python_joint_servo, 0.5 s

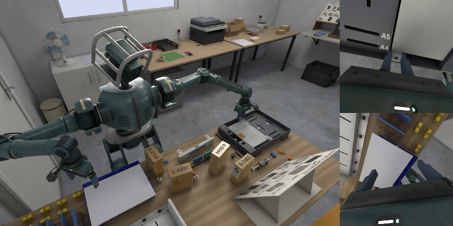R joints 112 83 -94 134 -75 101 -78, 296 -312 987, 0 0 -100, -76 -65 0, 110. L joints 89 105 -103 73 95 -76 147, 225 710 833, 2 0 -100, 0 -100 0, 23. Torso joints 338. Base. Camera 865 -221 1673, -69 39 -61, 51 86 -2
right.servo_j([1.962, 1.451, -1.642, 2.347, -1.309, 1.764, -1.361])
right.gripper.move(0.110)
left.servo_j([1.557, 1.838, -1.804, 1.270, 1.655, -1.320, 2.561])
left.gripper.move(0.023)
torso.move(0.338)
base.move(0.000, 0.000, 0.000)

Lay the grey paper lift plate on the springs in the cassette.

left.servo_j([1.550, 1.828, -1.842, 1.258, 1.680, -1.274, 2.553])
left.gripper.move(0.000)
